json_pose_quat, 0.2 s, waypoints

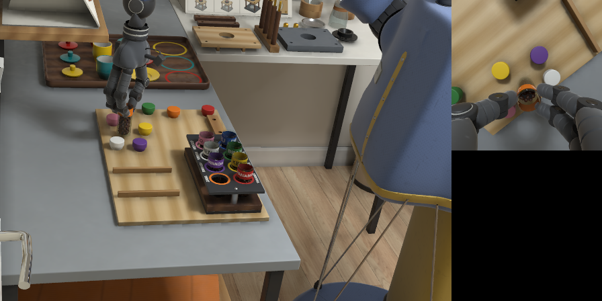R 787 15 103, 4 6 -100, 52 85 7, 26, tips 0 -25 176, 15 24 178, -15 23 178. Base. Camera 728 1701 960, -10 -86 -49, -99 4 13
{"arm": {"position": [0.787, 0.015, 0.103], "rotation": [0.011, 0.271, 0.962, 0.035], "gripper": 0.026, "thumb": [0.000, -0.025, 0.176], "index": [0.015, 0.024, 0.178], "middle": [-0.015, 0.023, 0.178]}, "base": [0.000, 0.000, 0.000]}

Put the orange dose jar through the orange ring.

{"arm": {"position": [0.743, 0.064, 0.146], "rotation": [0.013, 0.272, 0.962, 0.034], "gripper": 0.011, "thumb": [0.000, -0.012, 0.171], "index": [0.015, 0.014, 0.174], "middle": [-0.015, 0.014, 0.175]}, "base": [0.000, 0.000, -0.001]}
